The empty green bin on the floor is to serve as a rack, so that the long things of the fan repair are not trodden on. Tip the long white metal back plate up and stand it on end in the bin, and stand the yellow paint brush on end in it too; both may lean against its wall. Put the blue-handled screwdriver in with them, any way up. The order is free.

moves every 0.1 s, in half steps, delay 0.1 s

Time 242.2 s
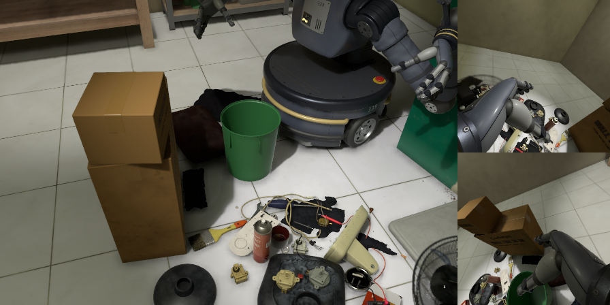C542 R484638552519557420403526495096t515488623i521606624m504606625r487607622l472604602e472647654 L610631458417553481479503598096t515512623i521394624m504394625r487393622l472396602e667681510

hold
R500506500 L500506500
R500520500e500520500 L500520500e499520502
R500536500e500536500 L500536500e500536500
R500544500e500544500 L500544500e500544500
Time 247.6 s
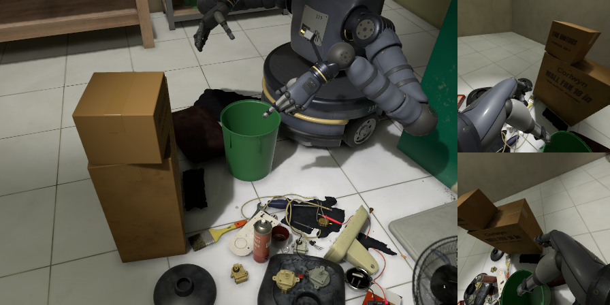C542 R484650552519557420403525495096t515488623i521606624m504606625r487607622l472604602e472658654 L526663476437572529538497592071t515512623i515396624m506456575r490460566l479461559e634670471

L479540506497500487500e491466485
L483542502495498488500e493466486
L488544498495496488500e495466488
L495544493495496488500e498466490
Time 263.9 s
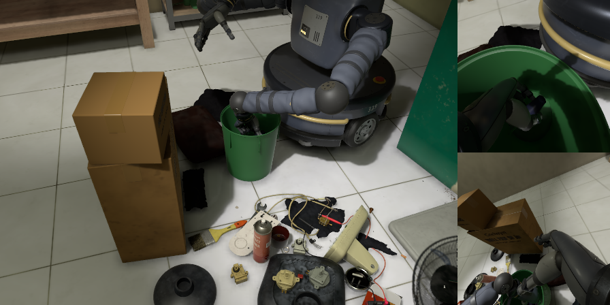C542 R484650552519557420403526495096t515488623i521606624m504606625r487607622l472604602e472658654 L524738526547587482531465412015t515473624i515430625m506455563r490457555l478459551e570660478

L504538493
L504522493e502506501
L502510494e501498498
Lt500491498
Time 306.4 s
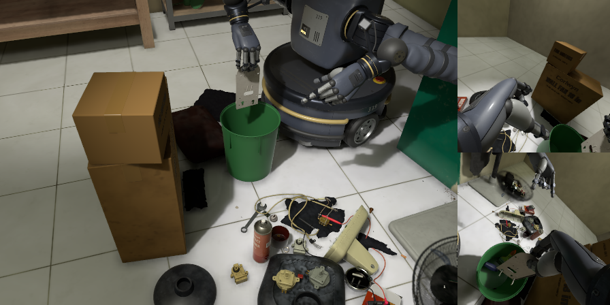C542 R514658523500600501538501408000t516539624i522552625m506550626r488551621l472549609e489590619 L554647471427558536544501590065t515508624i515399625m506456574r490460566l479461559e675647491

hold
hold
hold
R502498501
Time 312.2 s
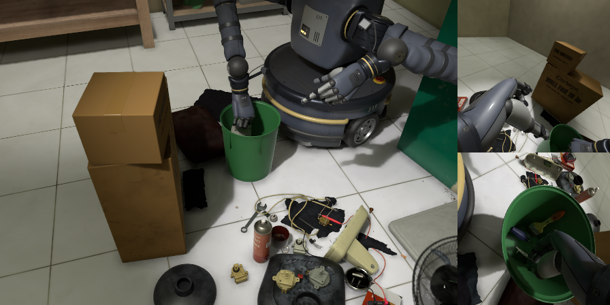C542 R509723535485593535536538415005t516535624i521556625m502554625r488553620l472553609e492610590 L554647471427558536544501590065t515508624i515399625m506456574r490460566l479461559e675647491

R500492500t499480500i500518501m499524500r499520502l499519501
R499486502t499470500i500525501m501526501r500527501l500527500
R499480502i500520500m502520500r500521501l501521500
R500470500t500487500i500511500m502510500r501512500l501511499
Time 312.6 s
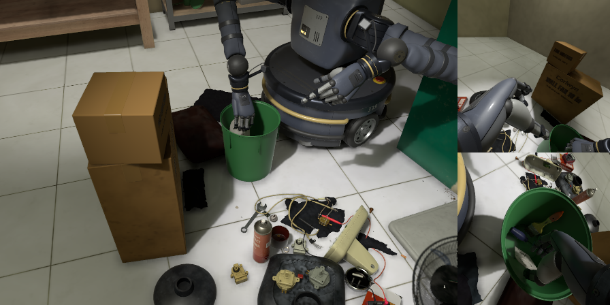C542 R509719535485593535536537414057t515510624i521582625m503583625r487581622l472583610e492609591 L554647471427558536544501590065t515508624i515399625m506456574r490460566l479461559e675647491

R500462500498500499500t500492500m501504500r500505500l501506499
R502450494494500498500t500494499
R505438488491500495500t500495499m501500500
R507424482487500494500t500500499
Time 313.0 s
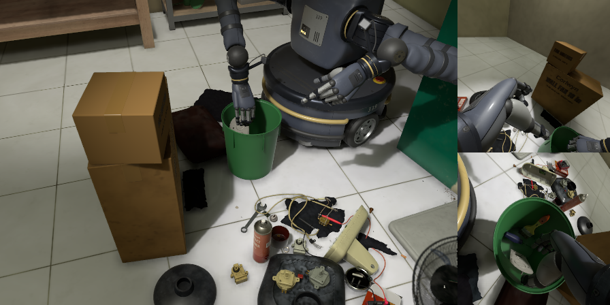C542 R510707533488595530537532413066t515504624i521584626m504585625r487584622l473586609e491603596 L554647471427558536544501590065t515508624i515399625m506456574r490460566l479461559e675647491

R509416479485500493500t500504501
R509410476485500493500t500505501e490476544
R509412479487500494500e490480541
R507420482488500495500
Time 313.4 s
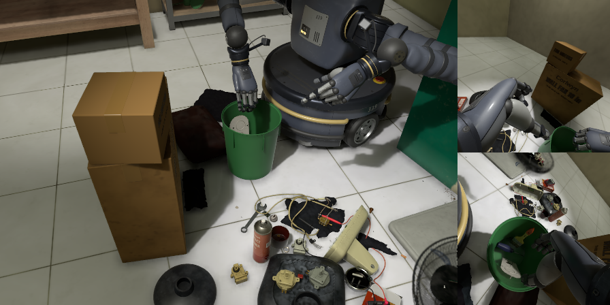C542 R512688527492598519538520410061t515509625i521584626m504585625r487584622l473586609e489597606 L554647471427558536544501590065t515508624i515399625m506456574r490460566l479461559e675647491

R506432487491500495500
R503454490494500495500
R502470494496500499500
hold
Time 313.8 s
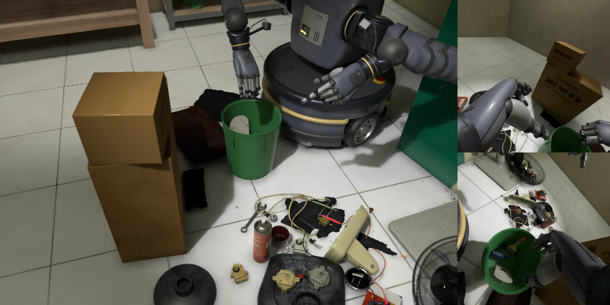C542 R513679525494599514538516409061t515509625i521584626m504585625r487584622l473586609e489594610 L554647471427558536544501590065t515508624i515399625m506456574r490460566l479461559e675647491

R501496498
hold
R500500500
hold
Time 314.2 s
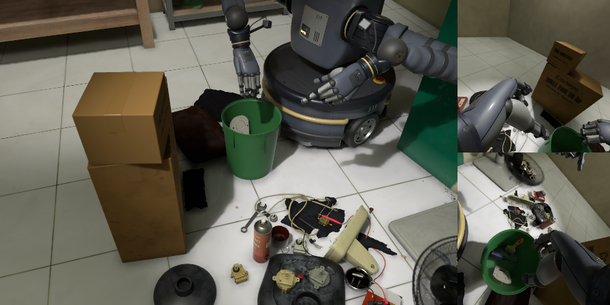C542 R513678525494599514538516409061t515509625i521584626m504585625r487584622l473586609e489594610 L554647471427558536544501590065t515508624i515399625m506456574r490460566l479461559e675647491

hold
hold
hold
hold
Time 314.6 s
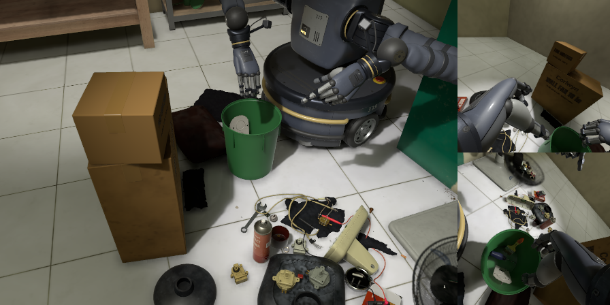C542 R513678525494599514538516409061t515509625i521584626m504585625r487584622l473586609e489594610 L554647471427558536544501590065t515508624i515399625m506456574r490460566l479461559e675647491

hold
hold
hold
hold
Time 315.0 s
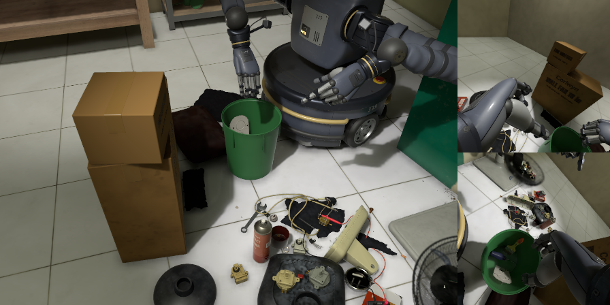C542 R513678525494599514538516409061t515509625i521584626m504585625r487584622l473586609e489594610 L554647471427558536544501590065t515508624i515399625m506456574r490460566l479461559e675647491

done
